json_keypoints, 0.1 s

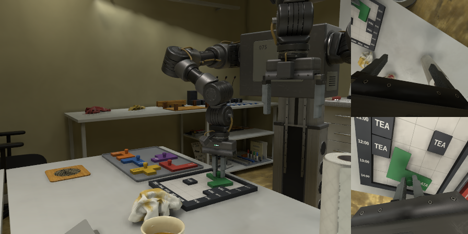R 444 -50 784, 0 0 -100, 26 -97 0, 16. L 578 259 1040, 0 0 -100, 0 100 0, 110. Camera 1250 557 1122, -69 -71 -13, -71 70 -2
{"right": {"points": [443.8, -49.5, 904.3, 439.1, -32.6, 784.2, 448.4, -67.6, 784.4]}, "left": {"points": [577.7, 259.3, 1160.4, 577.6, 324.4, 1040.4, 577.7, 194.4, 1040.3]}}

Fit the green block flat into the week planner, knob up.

{"right": {"points": [443.8, -49.6, 907.1, 441.4, -40.4, 787.1, 446.5, -59.7, 787.2]}, "left": {"points": [577.7, 259.3, 1160.4, 577.5, 324.3, 1040.4, 577.8, 194.3, 1040.4]}}
